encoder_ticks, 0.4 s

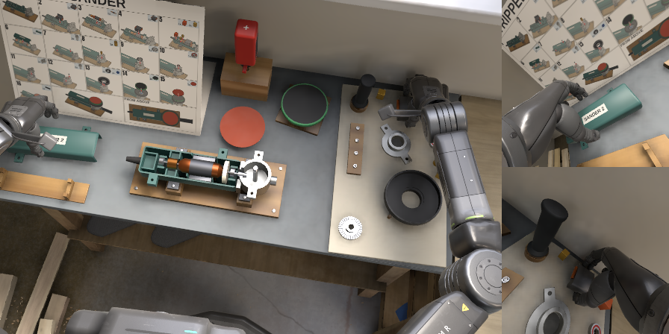R joints 77 43 -77 58 67 -43 17, 697 -354 28, 10 0 -99, 99 5 10, 59, tips 15 10 125, 24 84 125, 6 84 125, -10 40 66, -22 39 60. L joints 94 79 -100 107 64 -50 40, 491 410 63, -1 0 -100, -100 -4 1, 76, tips 15 -1 125, 24 -92 126, 7 -92 126, -10 -40 66, -21 -39 59. Torso joints 256. Base. Camera 72 -94 1143, 36 5 -93, 16 -99 0
2928,2532,1170,2705,2813,1562,2241,59,15,10,125,24,84,125,6,84,125,-10,40,66,-22,39,60,3117,2947,914,3260,2776,1478,2505,76,15,-1,125,24,-92,126,7,-92,126,-10,-40,66,-21,-39,59,256,0,0,2048

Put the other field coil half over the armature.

2928,2532,1170,2705,2813,1562,2241,33,15,23,125,24,71,125,6,71,125,-10,40,65,-21,39,60,3117,2947,914,3260,2776,1478,2505,76,15,-1,125,24,-92,126,7,-92,126,-10,-40,65,-21,-39,59,256,0,0,2048
